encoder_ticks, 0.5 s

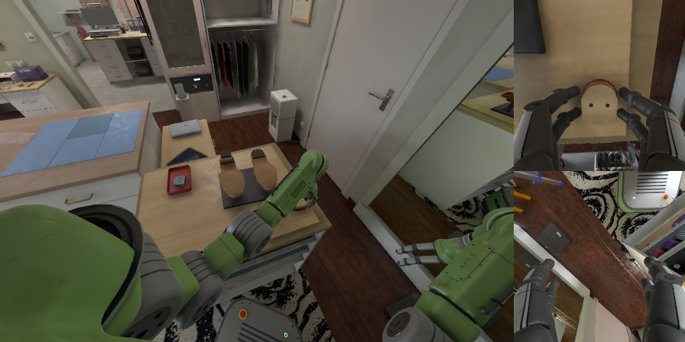R joints 33 -17 88 47 107 163 -16, 425 -421 105, 0 0 -100, 0 100 0, 126, tips 18 -74 147, 18 74 147, -18 74 147, -18 -74 147. L joints -24 16 53 36 131 133 -81, 560 -13 35, 0 0 -100, 56 -83 0, 56, tips 18 36 147, 18 -36 147, -18 -36 147, -18 36 147. Torso joints 698. Base. Head 20 47. Camera 109 25 690, 64 23 -73, 34 -94 0
2423,1856,3045,2583,3263,3902,1863,126,18,-74,147,18,74,147,-18,74,147,-18,-74,147,1778,2234,2652,2454,3540,3556,1124,56,18,36,147,18,-36,147,-18,-36,147,-18,36,147,698,0,0,2048,2275,2582

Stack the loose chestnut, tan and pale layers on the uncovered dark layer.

2424,1856,3045,2583,3263,3902,1863,126,18,-74,147,18,74,147,-18,74,147,-18,-74,147,1778,2236,2647,2454,3542,3554,1127,33,18,21,144,18,-18,143,-18,-18,143,-18,18,143,698,0,0,2048,2274,2582
